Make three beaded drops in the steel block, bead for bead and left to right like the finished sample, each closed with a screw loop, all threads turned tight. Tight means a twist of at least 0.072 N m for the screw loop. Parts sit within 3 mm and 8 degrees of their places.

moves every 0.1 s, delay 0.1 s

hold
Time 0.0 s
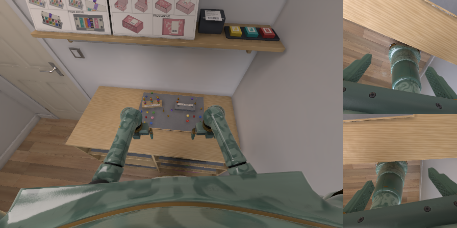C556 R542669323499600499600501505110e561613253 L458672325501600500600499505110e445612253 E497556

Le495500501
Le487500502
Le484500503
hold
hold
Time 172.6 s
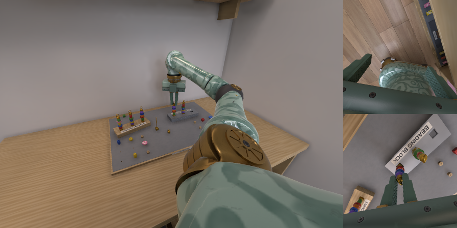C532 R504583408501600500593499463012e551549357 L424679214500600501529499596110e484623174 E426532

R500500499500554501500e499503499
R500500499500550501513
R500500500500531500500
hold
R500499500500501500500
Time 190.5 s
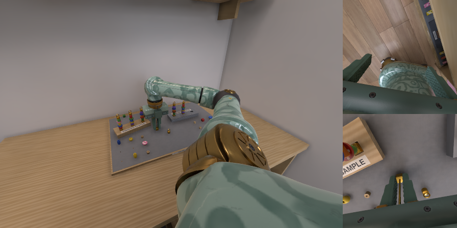C532 R482603383500600500592500540013e549554357 L424679214500600500529499596110e484623174 E426532

R501469500
R503458501500498500500
R506453503500495499500
R513454509500489499500
R520460515500481499500
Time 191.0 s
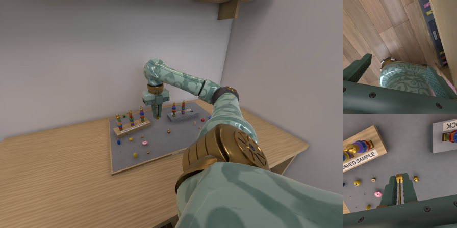C532 R486580386499600500586501552013e548551358 L424679214500600501529499596110e484623174 E426532

R529470522500473499500
R535480527501468499500e510495497
R539489529501465499500e513495495 Le499497499
R541496530500463499500e513498496
R541500531500463499500e509501497
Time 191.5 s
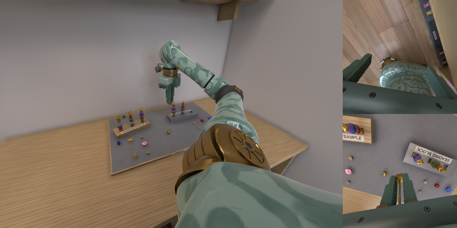C532 R503573400499600499544501590013e552550356 L423680214500600501529499596110e483623174 E426532

R541500531501463499500e506501498
R541500530501463499500e504500499
R541503530501463499500e500500500
R537513527501466499500e498504500
R532525523501471499500e498512499
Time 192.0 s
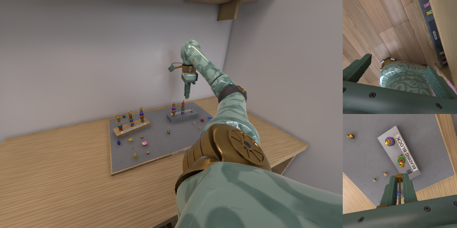C532 R527577417500600499473500596013e553550356 L423679214500600501529499596110e484623173 E426532

R521536515501482499500
R509543507501492500500
R502539502
R501529500
R501515500
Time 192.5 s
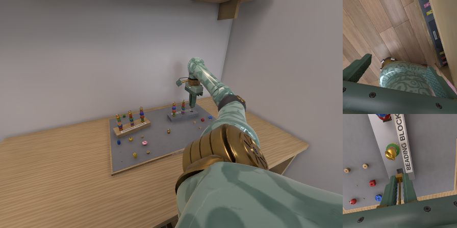C532 R531596419500600500461500592013e554559354 L424679214500600500529499596110e484623173 E426532

R500504500
hold
hold
R501504500
R502509501
R501508501
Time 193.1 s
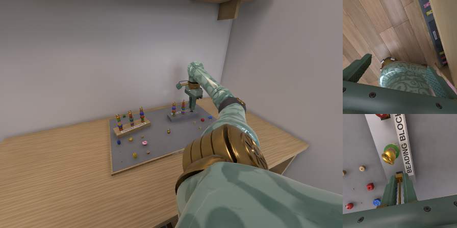C532 R531597420500600500461500592013e554561354 L424679214500600501529499596110e484623174 E426532

R500505500
R499504499
R500505499
hold
R500501500
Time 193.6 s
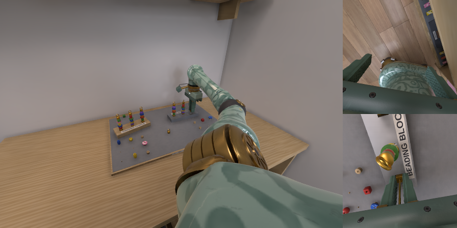C532 R531601420500600500461499592013e555562353 L424679214500600501529499596110e484623174 E426532

hold
hold
R500500500500500500513
hold
hold
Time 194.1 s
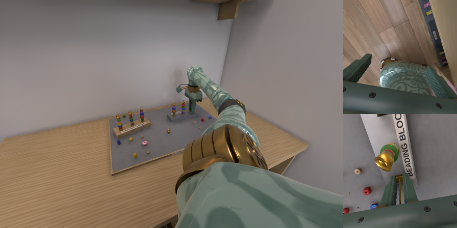C532 R531601420500600500461500592026e554562353 L424679214500600501529499596110e484623174 E426532

hold
R501492499
R501479499
R501465499
R502456498500499499500
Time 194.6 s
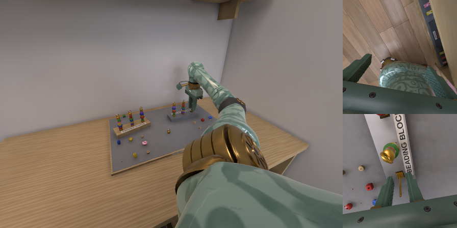C532 R531590419500600500461499592026e554558354 L424679214500600501529499596110e484623174 E426532

R508462491500495499508
R518477482500489500500e521492491
R526489477500485500500e530498484
R529496474499483500500e532501480
R528500474499483500500e531501478 Le500500499
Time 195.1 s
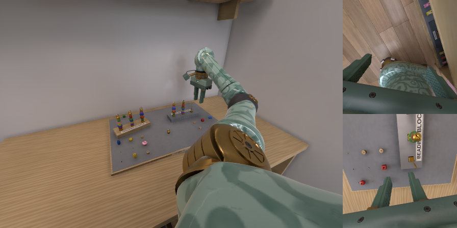C532 R542581409500600501440499580034e564555348 L423679214500600501529499596110e484623173 E426532

R528501474499483499500e530501475
R528501474499483499500e528499475
R528500474499484500500e527497474
R528503474500484500500e525500473
R527509474500484500500e522507472
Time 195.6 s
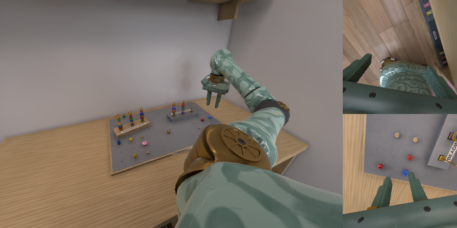C532 R557582395500600501418500558034e580555334 L423679214500600501529499596110e483623173 E426532

R523519478499486500500e516516474
R517532484499490500500e508526480
R510537491499494500500e502528484
R504533497e498522492
R501522499
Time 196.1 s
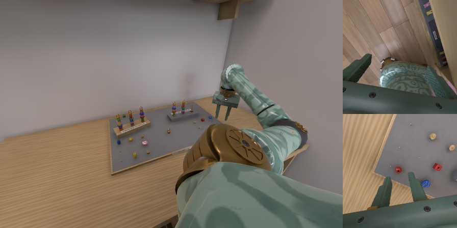C532 R564598389500600500411500546034e584568324 L424679214500600501529499596110e484623173 E426532

hold
R500501500
R500499500
hold
R501505499
R501514498e499510495
